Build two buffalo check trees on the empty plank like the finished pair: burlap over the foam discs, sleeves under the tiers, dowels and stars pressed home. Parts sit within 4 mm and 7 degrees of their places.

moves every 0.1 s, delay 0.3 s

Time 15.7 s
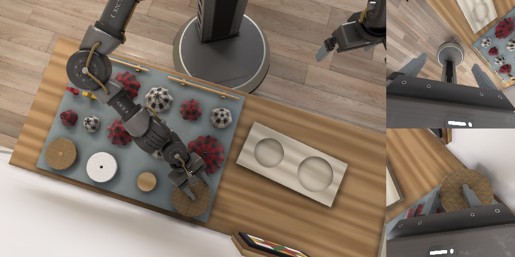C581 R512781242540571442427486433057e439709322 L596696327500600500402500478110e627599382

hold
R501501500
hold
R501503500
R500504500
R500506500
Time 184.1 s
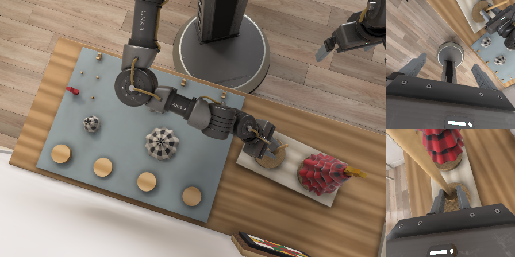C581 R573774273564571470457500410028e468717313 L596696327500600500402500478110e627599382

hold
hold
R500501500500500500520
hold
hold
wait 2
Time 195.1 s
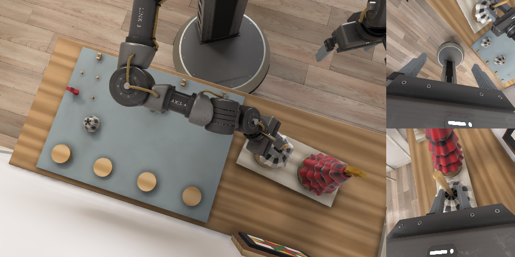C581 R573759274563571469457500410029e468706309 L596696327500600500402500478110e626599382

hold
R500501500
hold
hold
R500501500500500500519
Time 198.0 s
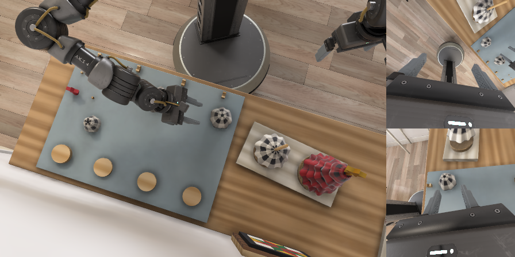C581 R508765305570571491487500401048e412699344 L596696327500600500402500478110e627599382

R446506525501491500500
R452505523501492500500
R462504518500493500500
R477503511
R491502504500498500500
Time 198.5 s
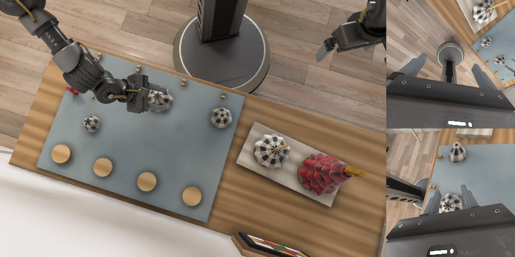C581 R480768317571571502503500400048e400690362 L596696327500600500402500478110e627599382

hold
hold
hold
hold
R505507501
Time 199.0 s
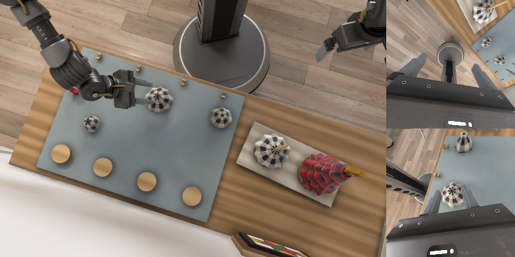C581 R472769321571570506508500400048e398687368 L596696327500600500402500478110e627599382

R511515502
R513522503
R511524502
R507523501
R503518501
R500509501
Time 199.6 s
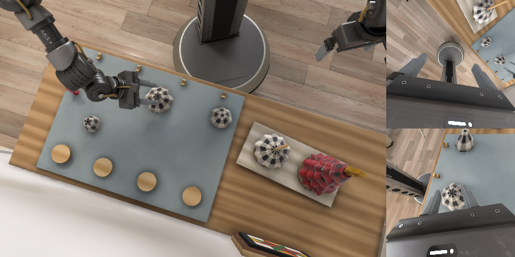C581 R476774322571570506508500400048e399690365 L596696327500600500402500478110e626599382

R500503500
hold
R500500500500500501500
hold
hold
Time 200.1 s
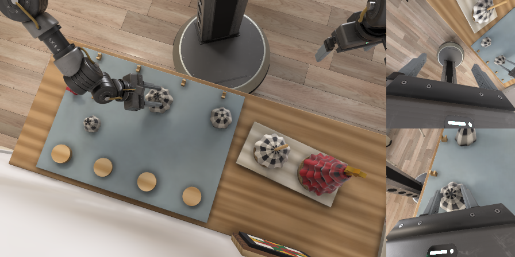C581 R477781322571570506508500400048e400694362 L596696327500600500402500478110e627599382

R500499500500500500476
hold
hold
R501500500
hold
R501500500500500500494
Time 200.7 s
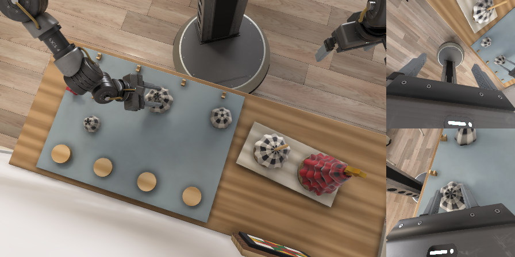C581 R477781322570571506508500400044e400694362 L596696327500600500402500478110e627599382

R500500500
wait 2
R501487500
R503473499500501500500
R513463494500503500500
R524462489500505500500
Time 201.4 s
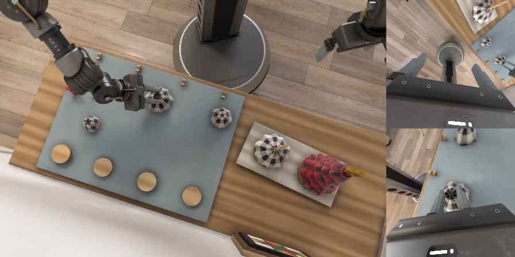C581 R477781322570571506508500400028e400694362 L596696327500600500402500478110e627599382

R534463483500507500500
R540465479500508499500
R543467478500509499500e511502476
R543467478500509499500e513502474
R542467479500509500500e517501469
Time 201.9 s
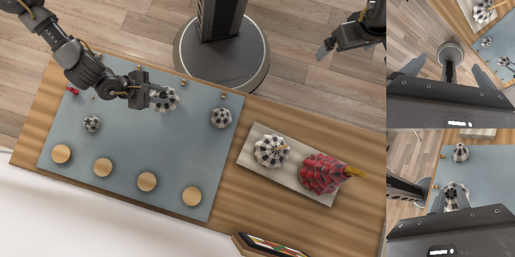C581 R485765318570571501502500400028e400690363 L596696327500600500402500478110e626599382

R542467479500509500500
R543467478499509500500
R543466478499509500500
R542466479500509500500
R542467479500509500500
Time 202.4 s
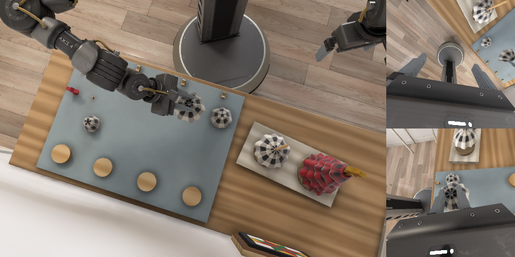C581 R506748307570571491487500401028e407691349 L596696327500600500402500478110e626599382

R543467478500509500500
R542467478500509500500
R542467478500509500500e542479465
R543469478499509500500
R545474478499508500500
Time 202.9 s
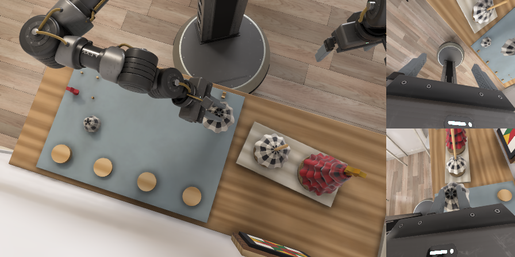C581 R528732296567571480471500404028e423688330 L596696327500600500402500478110e626599382

R548480477500506500500
R550490476500504500500
R550498476
R548505477
R542510480
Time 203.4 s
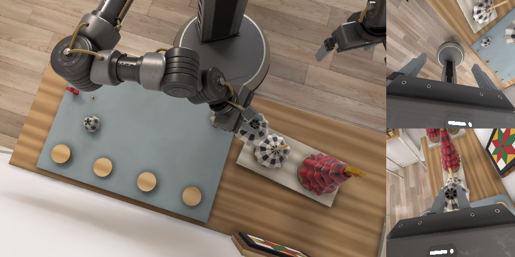C581 R550718285564571471458500409028e446679313 L596696327500600500402500478110e626599382

R527517487
R512520494
R502515498
R499506500
hold
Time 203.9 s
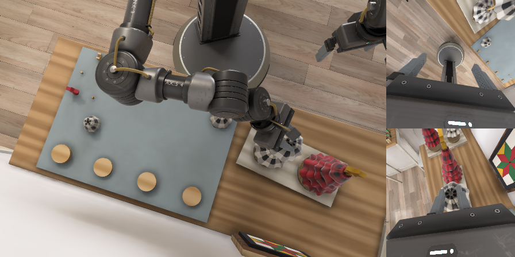C581 R572720274563571470457500410028e468680306 L596696327500600500402500478110e626599382

hold
hold
R500501501
R499502501
R499504501
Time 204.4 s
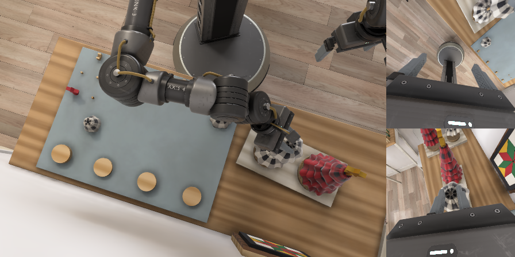C581 R572724274564571469457500410028e468683306 L596696327500600500402500478110e626599382

R500505500
R500506500
R500506500
R500505500
hold
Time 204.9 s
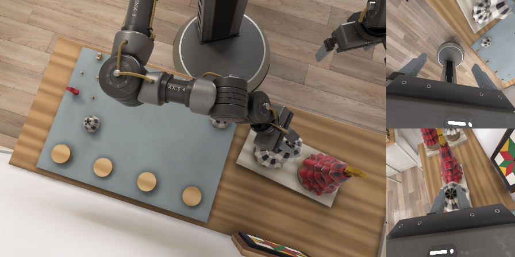C581 R572725274564571469457500410028e468684306 L596696327500600500402500478110e626599382

hold
hold
R500515501
R500531501
R500545500
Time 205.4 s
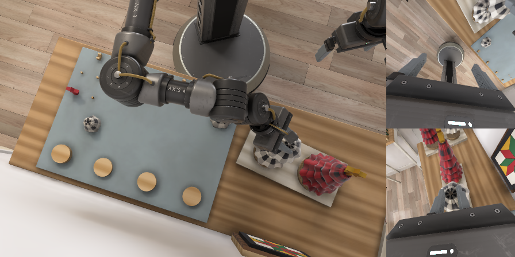C581 R572727274564571469457500410028e468685306 L596696327500600500402500478110e626599382

R500548499
R499549500e498528505
R499543501
R500532501
R500522501
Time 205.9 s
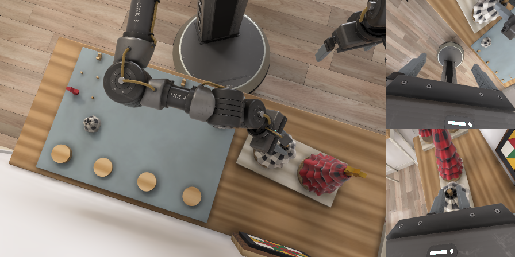C581 R573743274564571470457500410028e467695307 L596696327500600500402500478110e626599382

R500511500
hold
hold
hold
R500500500
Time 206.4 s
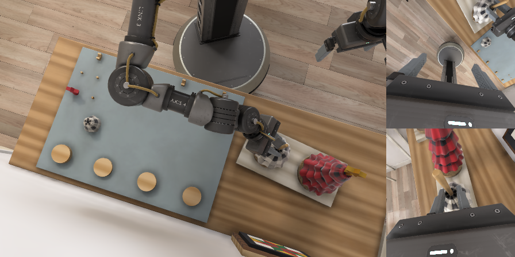C581 R572757274564571469457500410028e467704309 L596696327500600500402500478110e627599382

hold
hold
hold
R500500500500500500520
hold
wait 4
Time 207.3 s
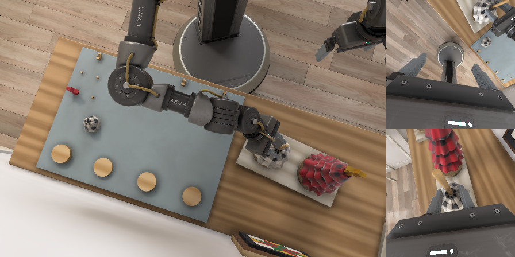C581 R572757274564571469457500410046e467704309 L596696327500600500402500478110e627599382

R489493506
R477487512
R465486519
R460491524
R457503530
R457515533
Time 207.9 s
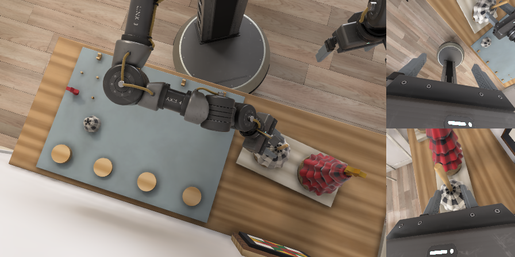C581 R568755276564571469457500410048e462703310 L596696327500600500402500478110e627599382

R458523535
R459523534
R459523534500499500500
R460522534
R464520530
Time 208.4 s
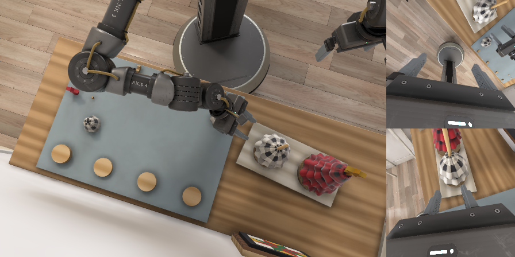C581 R547758291564571469457500410048e441705319 L596696327500600500402500478110e627599382

R473515523
R485509513
hold
hold
hold
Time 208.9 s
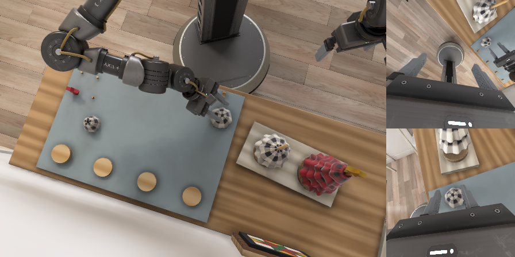C581 R529768306564571469457500410048e422709335 L596696327500600500402500478110e627599382

R500500500
hold
hold
hold
hold
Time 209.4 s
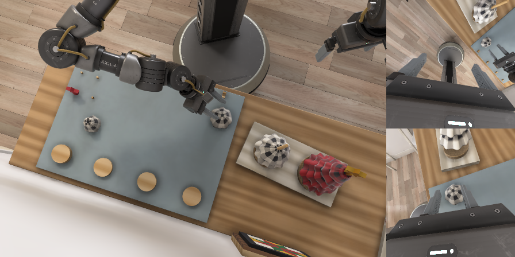C581 R528769307564571470457500410048e421709337 L596696327500600500402500478110e627599382

R505508497
R509516495e510508494
R511523494
R509524493
R506522496
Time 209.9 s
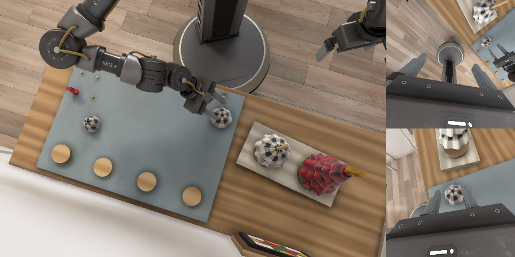C581 R529771307564571470457500410048e421710337 L596696327500600500402500478110e626599382

R502517499
R500509500
hold
hold
hold
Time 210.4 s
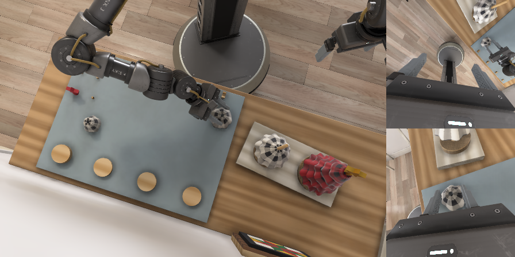C581 R532781305564571470457500410048e426716335 L596696327500600500402500478110e627599382

hold
R501500501500500500476
hold
hold
hold
hold
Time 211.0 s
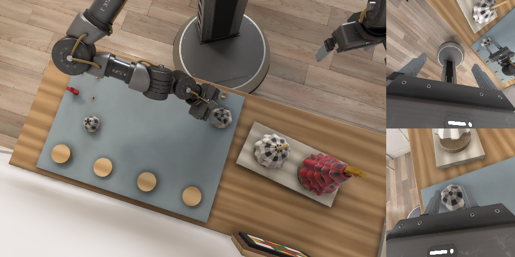C581 R532781305564571470457500410048e426717336 L596696327500600500402500478110e627599382

hold
hold
R500500500500500500490
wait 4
R500485499
R501470498
R506455495
R512450492
